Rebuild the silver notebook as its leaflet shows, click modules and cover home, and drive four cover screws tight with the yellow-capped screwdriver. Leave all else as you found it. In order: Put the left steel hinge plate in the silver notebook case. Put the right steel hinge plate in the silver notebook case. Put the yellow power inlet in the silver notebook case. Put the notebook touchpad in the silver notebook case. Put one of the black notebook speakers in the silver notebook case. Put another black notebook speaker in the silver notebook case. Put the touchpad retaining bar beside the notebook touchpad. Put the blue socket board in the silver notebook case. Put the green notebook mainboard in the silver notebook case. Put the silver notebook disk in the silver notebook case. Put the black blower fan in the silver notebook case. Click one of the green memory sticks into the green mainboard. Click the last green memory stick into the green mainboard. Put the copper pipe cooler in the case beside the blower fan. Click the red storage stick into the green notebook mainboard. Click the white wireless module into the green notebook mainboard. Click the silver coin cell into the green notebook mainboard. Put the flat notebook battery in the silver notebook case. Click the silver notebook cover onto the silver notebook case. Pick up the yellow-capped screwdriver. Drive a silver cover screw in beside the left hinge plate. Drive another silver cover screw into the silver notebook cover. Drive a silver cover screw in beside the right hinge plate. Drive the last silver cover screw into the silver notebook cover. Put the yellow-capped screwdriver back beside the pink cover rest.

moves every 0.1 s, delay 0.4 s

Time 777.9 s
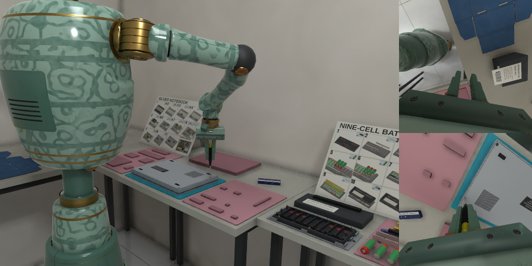C513 R510599568500600499404500528012e532501514 L340579616500600500475500597022e280492589

R500500499501561501500
R500500500500557501500
R501500500500536501500
R500500500500514500500
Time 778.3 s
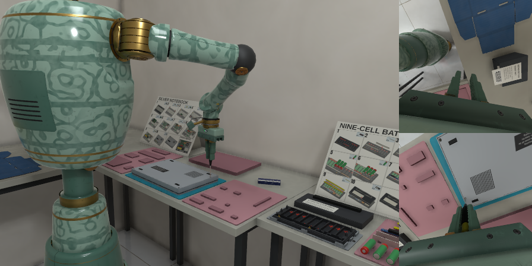C513 R510599568500600500461500592012e532501514 L340579616500600500475500597022e280492589

hold
hold
hold
hold
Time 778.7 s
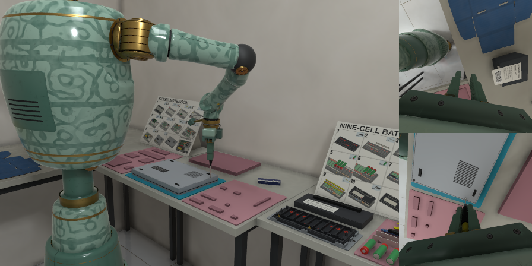C513 R511599568499600500526500597012e532501513 L340579616500600500475500597022e280492589

hold
hold
R500499500500476500500
R500498500500451500500
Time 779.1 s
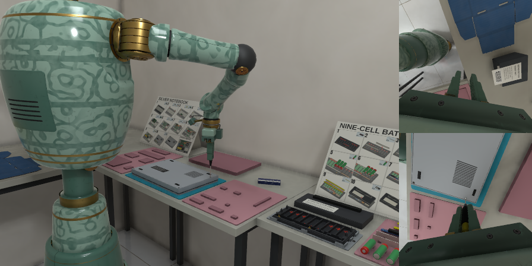C513 R510599568499600500526500597012e532501513 L340579616500600500475500597022e280492589

R500497500500440500500e500497502
R500497499499439500500
R500498500499440500500
R500500500499440499500
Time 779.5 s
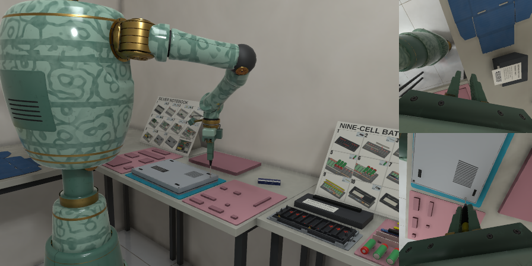C513 R510598568499600500492500600012e532501513 L340579616500600500475500597022e280492589

R500500500500439499500
R500499499500443500500
R500499499500464500500
R500500499500487500500
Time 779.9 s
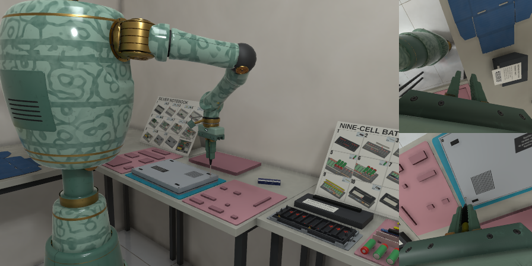C513 R511598568499600499425500566012e532500514 L340579616500600500475500597022e280492589

R500500500
R500500500500500500500
hold
hold
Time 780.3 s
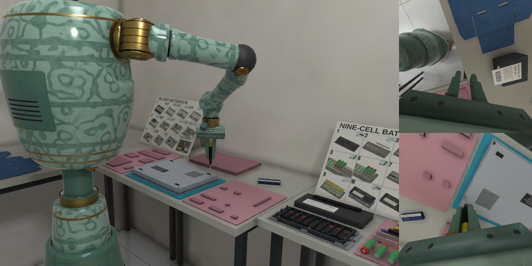C513 R511598568500600499400500507012e532501513 L340579616500600500475500597022e280492589

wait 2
R500499500
R500499500500497500500
R500500500500477500500e500497502
R500500499500454499500
R500500499500442499500
R500500499499440499500
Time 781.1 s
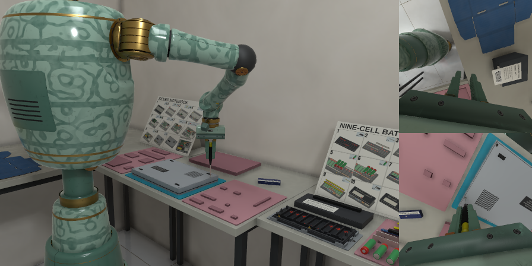C513 R511598568500600499400500505012e532501513 L340579616500600500475500597022e280492589

R500500499499440500500
R500500500500439500500
R501500500500439500500e501498498
R501500500500440500500
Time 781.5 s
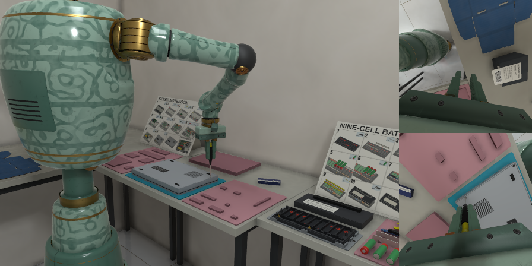C513 R511598568501600500424501435012e532501513 L340579616500600500475500597022e280492589

R500500500500439500500
R500500500500439500500
R500500500500439499500
R500500501499439499500e500498502
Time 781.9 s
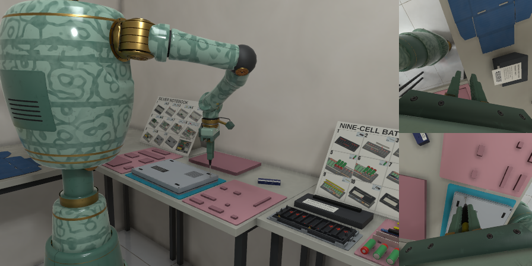C513 R511598568501600501502501400012e532501513 L340579616500600500475500597022e280492589

R500500501499439500500
R500500501499440500500
R499500500500439500500
R499500500500444500500e500499501
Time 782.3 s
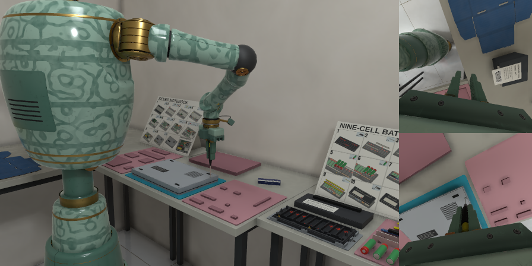C513 R511598568500600501572501431012e532501512 L340579616500600500475500597022e280492589

R500500499500484500500
R500500500501530500500
R500500499501555500500
R500500499501560500500
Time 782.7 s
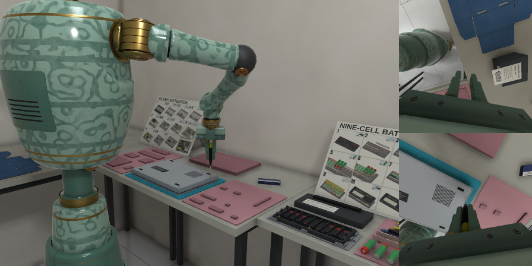C513 R511599568499600500599500511012e532501513 L340579616500600500475500597022e280492589

R500500499501560500500e500498501
R500500499500561501500
R501500499500561501500
R501500499500561501500
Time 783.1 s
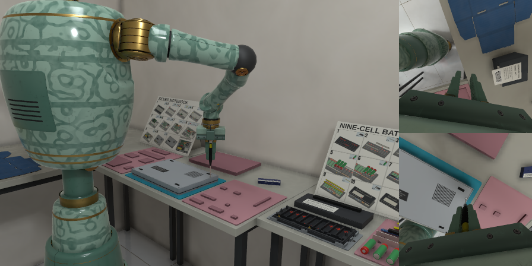C513 R511599568500600501592500460012e532502512 L340579616500600500475500597022e280492589

R500500499500561500500
R500500500500560500500e500497503
R499500500500560500500
R499500500500561500500
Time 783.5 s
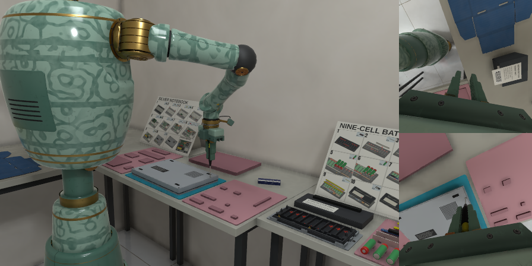C513 R511599568500600501538501407012e532501512 L340579616500600500475500597022e280492589

R499500500500561500500
R499500500500560500500
R499500500500561500500e500498502
R499500500501561500500
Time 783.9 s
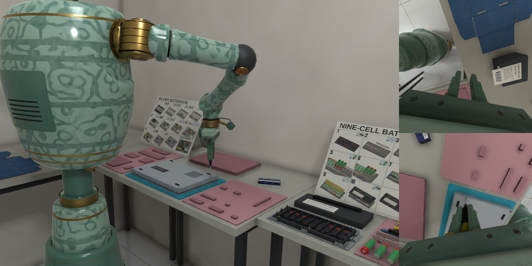C513 R511599568501600500452501412012e532501513 L340579616500600500475500597022e280492589

R500500500501561500500
R500500499501561500500
R500499499501561501500e500499500
R500500500501561501500
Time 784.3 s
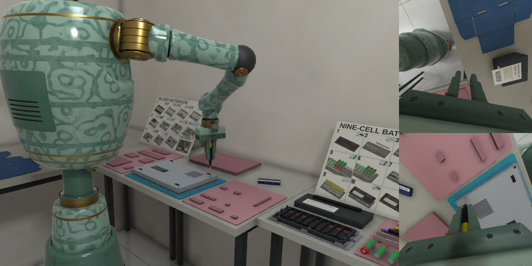C513 R510599568501600499402501482012e532501514 L340579616500600500475500597022e280492589

R500500501501561501500
R500500500501560500500
R501499500501561500500e500498501
R501500500500558501500
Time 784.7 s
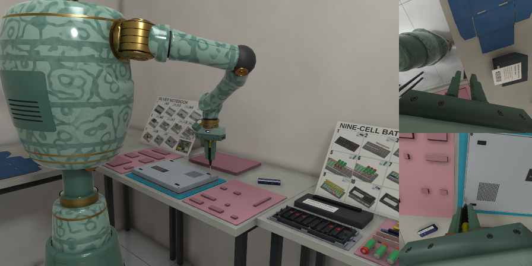C513 R510599568500600499424500565012e532501514 L340579616500600500475500597022e280492589

R500500500500539501500
R499500500500515500500
hold
R500500500500500500500
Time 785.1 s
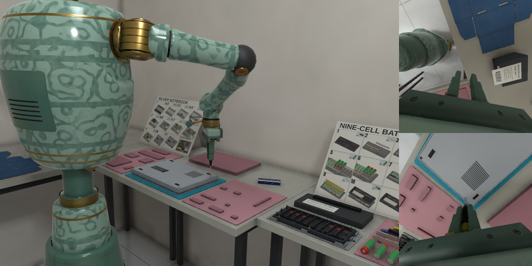C513 R511599568499600500502500600012e532501513 L340579616500600500475500597022e280492589

hold
hold
hold
R500498499500476500500
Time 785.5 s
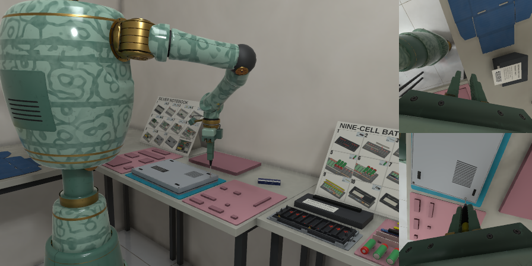C513 R510599568499600500526500597012e532501513 L340579616500600500475500597022e280492589

R500497499500451500500
R500498500500440500500
R499498500499440499500
R499498500499440499500e500498503
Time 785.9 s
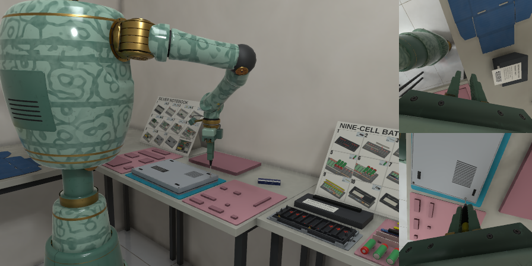C513 R511599568499600500523500597012e532501513 L340579616500600500475500597022e280492589

R500499500499440500500
R500500499500440500500
R500500499500440500500
R500500499500439499500e500498500
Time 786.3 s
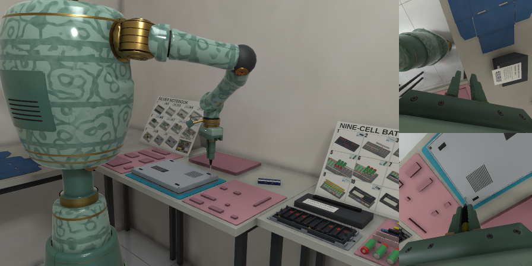C513 R510598568500600499441501581012e532501513 L340579616500600500475500597022e280492589

R500499500500439499500
R500499500500439500500
R501500499499439500500
R501500499500439500500
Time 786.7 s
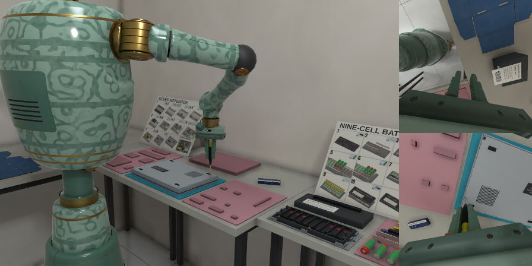C513 R510598568500600499400500506012e532501513 L340579616500600500475500597022e280492589

R501500500500440500500
R500499500500439499500e500498501
R500499500500439499500
R500499500499439500500
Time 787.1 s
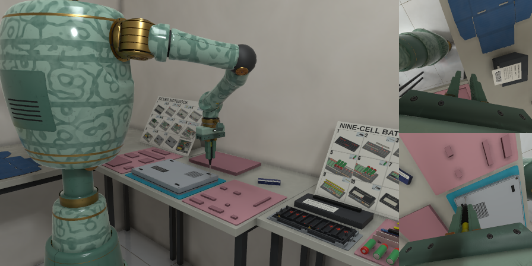C513 R511598568501600500433500426012e532501512 L340579616500600500475500597022e280492589

R501500500499440500500
R500500501500440500500
R500500500500439500500
R499500500500439499500e500498502
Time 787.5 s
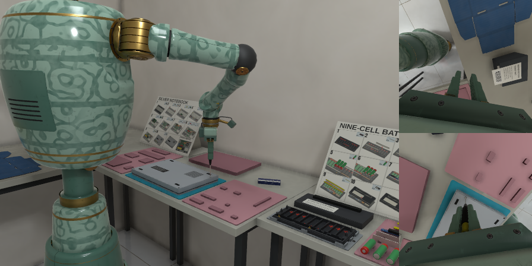C513 R511598568500600500526500404012e532501512 L340579616500600500475500597022e280492589

R499500500500443499500
R500499500500464500500
R500499500500487500500
R500499500500498500500
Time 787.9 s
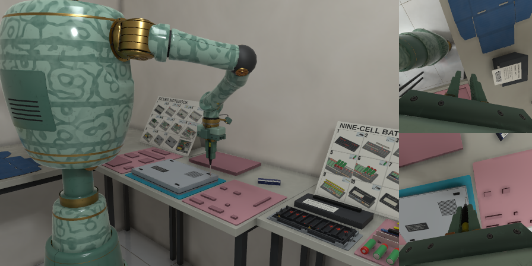C513 R511598568500600500586500449012e532501512 L340579616500600500475500597022e280492589

hold
hold
hold
hold
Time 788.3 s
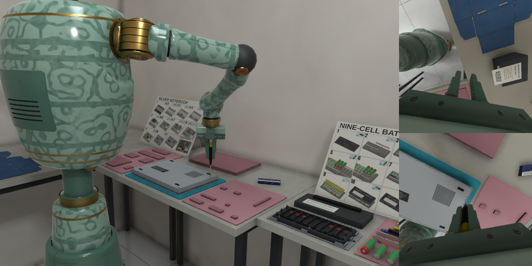C513 R511598568500600501600500490012e532501512 L340579616500600500475500597022e280492589

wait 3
R500501499500487500500
R500502499500474500500
R500502500500469500500
R500502500500475500500
R500501499500507500500
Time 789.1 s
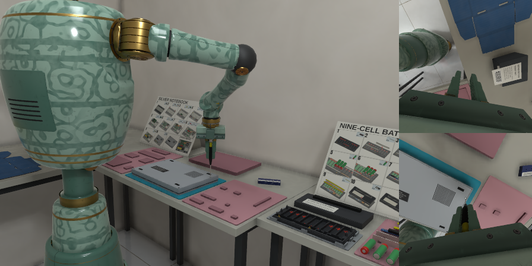C513 R511598568500600501600500497012e532501512 L340579616500600500475500597022e280492589

R500500499501541500500
R500500499501558501500e500499501
R500500499500560501500
R500500500500560501500
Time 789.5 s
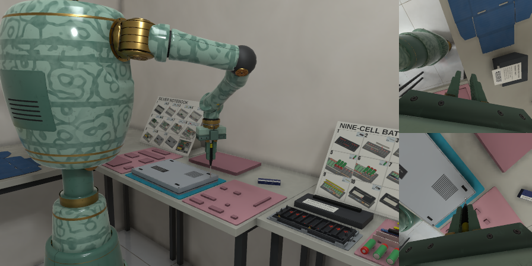C513 R511599568500600501598500521012e532502512 L340579616500600500475500597022e280492589

R501500500500561500500
R501500500500561500500
R500500499500561500500e500498503
R499500499500560500500
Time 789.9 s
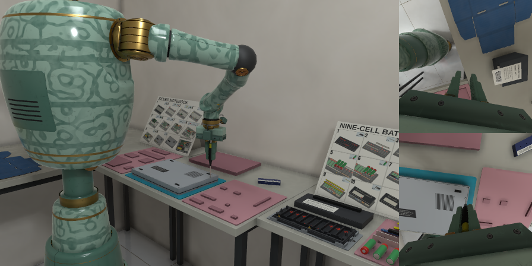C513 R511599568500600501573501431012e532502512 L340579616500600500475500597022e280492589

R499500499500561500500
R499500500500561500500
R499500500500560500500
R499500500501561500500e500498502
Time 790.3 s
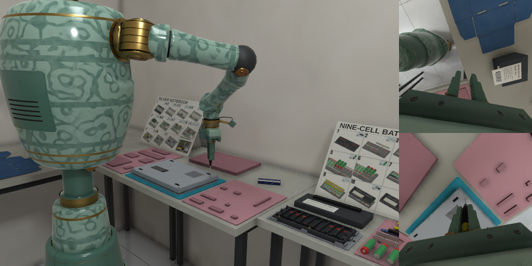C513 R511599568501600500492500400012e532501513 L340579616500600500475500597022e280492589

R499500499501561500500
R500500500501561501500
R500500500501561501500
R500500500501561501500
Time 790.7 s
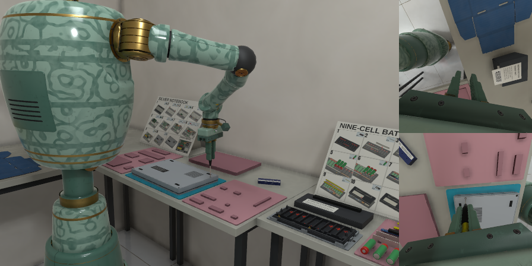C513 R511599568501600500424501435012e532502513 L340579616500600500475500597022e280492589

R500500500500560501500e500498501
R500500500500560501500
R500500500500561500500
R500499500500561500500
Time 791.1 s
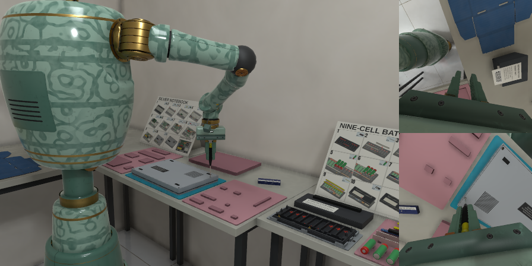C513 R510599568500600500402500518012e532502513 L340579616500600500475500597022e280492589

R500500500500561500500
R500500500500561500500e500498501
R500500500501557500500
R500500500501536500500
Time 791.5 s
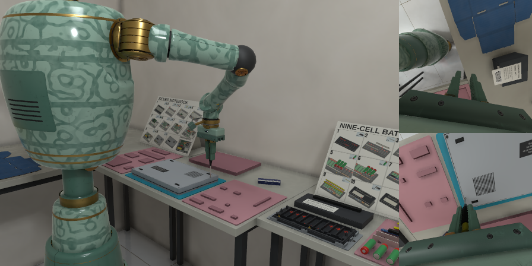C513 R511599568499600499461501592012e532502513 L340579616500600500475500597022e280492589

hold
R500500500500502500500
hold
hold
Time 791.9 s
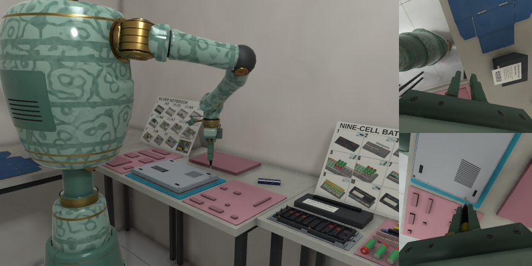C513 R511599568499600500524500597012e532501513 L340579616500600500475500597022e280492589

hold
hold
hold
R500498500500475500500
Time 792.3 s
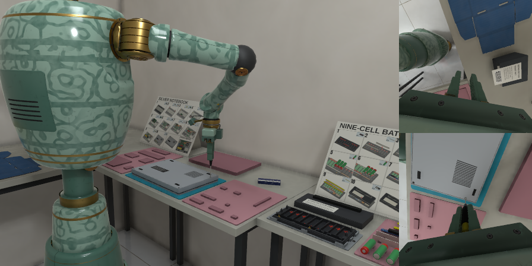C513 R511599568499600500526501597012e532501513 L340579616500600500475500597022e280492589

R499497500500451500500
R499498499499441500500e500498501
R500498499499440499500
R500498500500440499500
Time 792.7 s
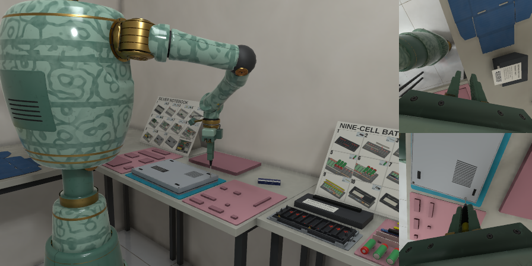C513 R511598568499600500502500600012e532501513 L340579616500600500475500597022e280492589

R500499499500440500500
R500500499499439500500e500499501
R500500499499439500500
R500500500500439500500
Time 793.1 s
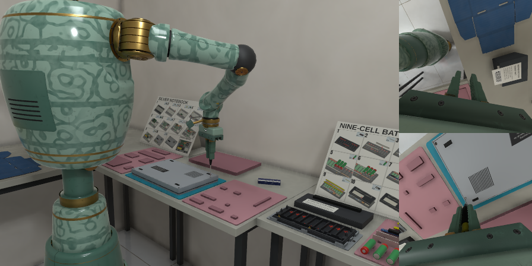C513 R510598568500600499425501566012e532501513 L340579616500600500475500597022e280492589

R501500499500440500500
R501499499500439500500
R500499500499440500500e500498502
R500500500499440499500
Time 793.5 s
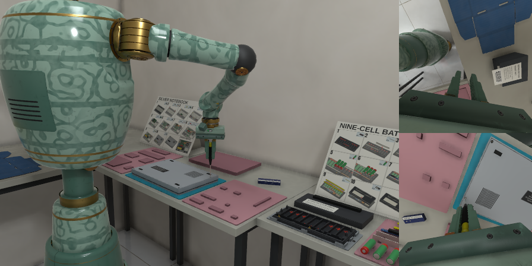C513 R510598568500600500402500483012e532501513 L340579616500600500475500597022e280492589

R500500500500439499500
R500500500500438500500
R500499500499443500500
R501500500500464500500
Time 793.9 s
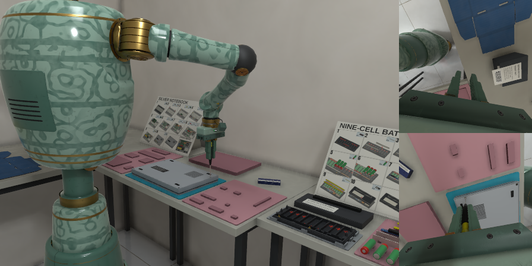C513 R511598568501600500451500413012e532501513 L340579616500600500475500597022e280492589

R500500500
R500500500500498500500
hold
hold
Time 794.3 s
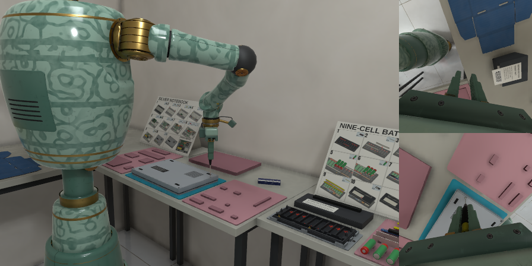C513 R511598568500600500513500401012e532502512 L340579616500600500475500597022e280492589

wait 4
R500500500500475500500e500497502
R500500500500450499500
R500500500500440499500
R500500499500440500500
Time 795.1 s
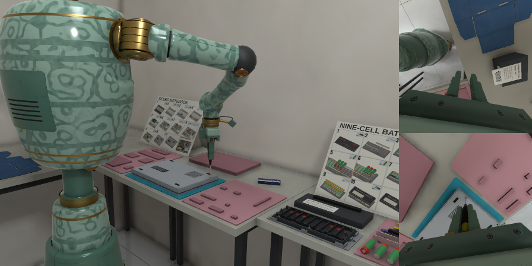C513 R511598568500600500515500401012e532502512 L340579616500600500475500597022e280492589

R500501499500440500500
R500501500500439500500
R500501500500439500500e500499502
R500501500500447500500
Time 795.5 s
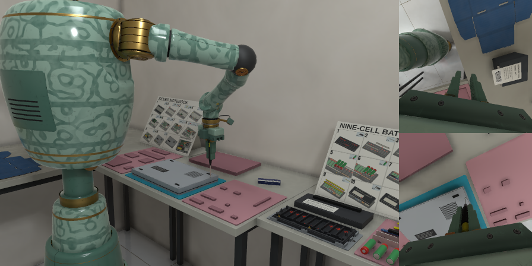C513 R511598568501600501574500432012e532501512 L340579616500600500475500597022e280492589

R500500500500489500500
R500500500500533500500
R500500500500556501500
R500500499500560501500
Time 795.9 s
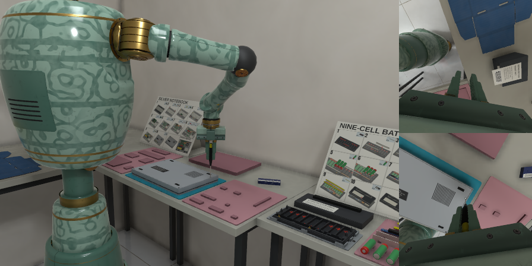C513 R511599568499600501598500522012e532502512 L340579616500600500475500597022e280492589

R500500499500561500500e500498502
R500500499500560500500
R500500500500561500500
R500500500500561500500
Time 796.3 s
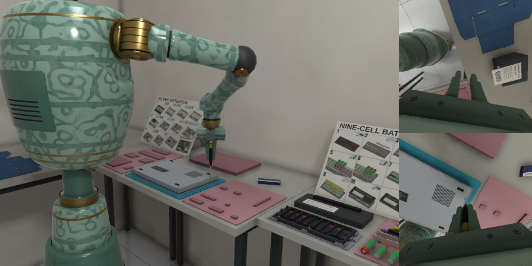C513 R511599568499600501591501458012e532502512 L340579616500600500475500597022e280492589

R499500499500561500500e499500504
R499500499500560500500
R499500499501560500500
R500500499501561500500
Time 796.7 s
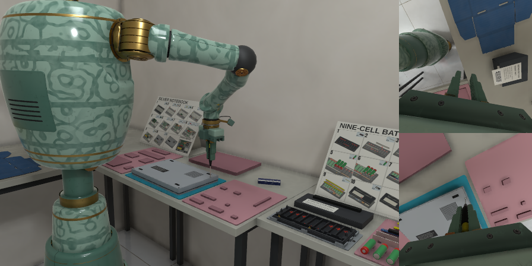C513 R511599568500600501535501406012e532502512 L340579616500600500475500597022e280492589

R500500499501561500500e500499501
R500500500500561501500
R499500500500561501500
R499500500501561501500
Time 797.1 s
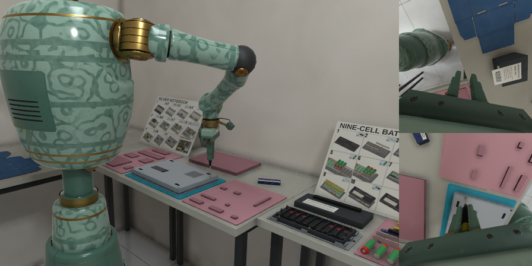C513 R511599568501600500441501419012e532502512 L340579616500600500475500597022e280492589

R500500500501561501500e500499501
R500500500500561501500
R500500500500561501500
R500500500500561500500
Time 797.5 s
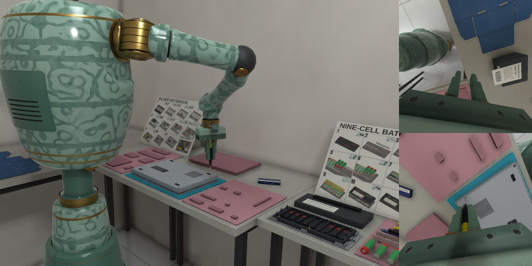C513 R510599568501600499401501485012e532502513 L340579616500600500475500597022e280492589

R500500500500560500500
R500500500500561500500e500498502
R500500500500561500500
R500500500500557500500
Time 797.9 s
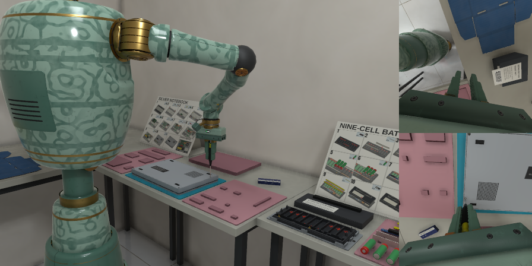C513 R510599568499600499426500567012e532502513 L340579616500600500475500597022e280492589

R500500500500536500500
R500500500501514500500
hold
R500500500500500500500
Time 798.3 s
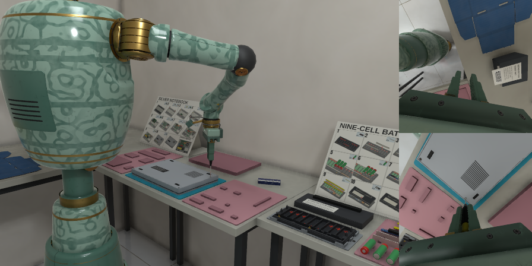C513 R511599568499600499514501599012e532501513 L340579616500600500475500597022e280492589

hold
hold
hold
hold
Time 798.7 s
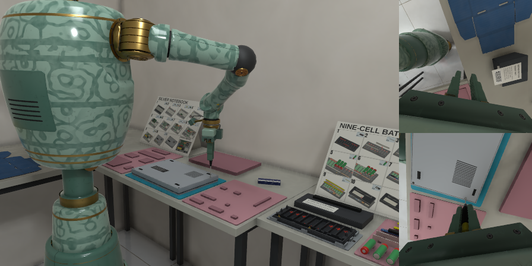C513 R511599568499600500526501596012e532502513 L340579616500600500475500597022e280492589

hold
R499498500500475500500
R499497500500451499500
R500497499500440499500e500497501
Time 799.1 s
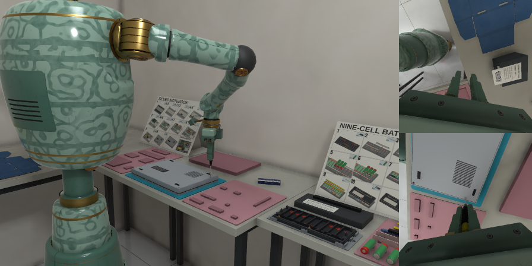C513 R511599568499600499526501596012e532502513 L340579616500600500475500597022e280492589

R500498499500440500500
R500499499499439500500
R500500499499440500500
R500499500500440500500
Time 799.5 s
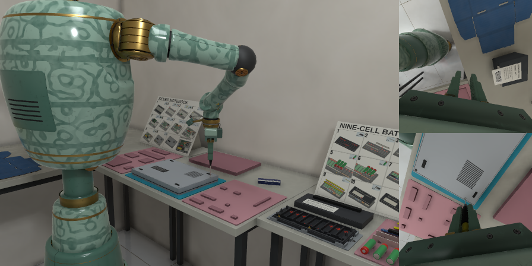C513 R510598568500600500481500598012e532501513 L340579616500600500475500597022e280492589

R501499499500440500500
R501500499500439500500e500499502
R501500499499439500500
R500500500499439499500
